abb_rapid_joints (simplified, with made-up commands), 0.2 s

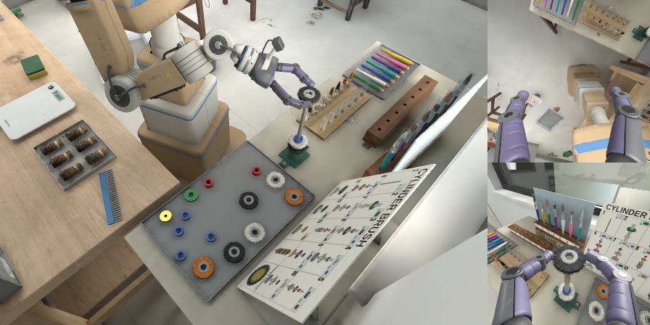R joints 18 19 -10 115 -24 -59 129, 560 -246 265, 91 13 -40, 14 -99 0, 51, tips 0 -33 146, 0 34 146. L joints 148 -1 -146 66 -78 72 -137, 421 214 479, 0 0 -100, 0 -100 0, 126, tips 0 75 146, 0 -74 147. Torso joints 575. Base. Camera 622 -822 804, -20 51 -83, 93 37 1
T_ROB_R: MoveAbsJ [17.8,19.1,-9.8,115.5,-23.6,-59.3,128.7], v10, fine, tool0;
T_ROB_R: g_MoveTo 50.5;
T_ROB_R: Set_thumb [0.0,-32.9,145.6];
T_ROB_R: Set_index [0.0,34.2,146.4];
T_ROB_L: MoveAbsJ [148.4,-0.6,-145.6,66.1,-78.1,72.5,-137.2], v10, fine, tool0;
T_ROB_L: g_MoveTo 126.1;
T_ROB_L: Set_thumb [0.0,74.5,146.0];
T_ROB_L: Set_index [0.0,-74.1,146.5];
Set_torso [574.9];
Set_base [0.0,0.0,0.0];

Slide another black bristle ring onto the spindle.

T_ROB_R: MoveAbsJ [17.6,19.3,-11.0,115.4,-20.8,-59.4,127.3], v30, fine, tool0;
T_ROB_R: g_MoveTo 35.7;
T_ROB_R: Set_thumb [0.0,-23.7,143.8];
T_ROB_R: Set_index [0.0,20.7,143.8];
T_ROB_L: MoveAbsJ [148.3,-0.6,-145.7,66.0,-78.1,72.5,-137.3], v10, fine, tool0;
Set_base [0.1,0.0,0.0];
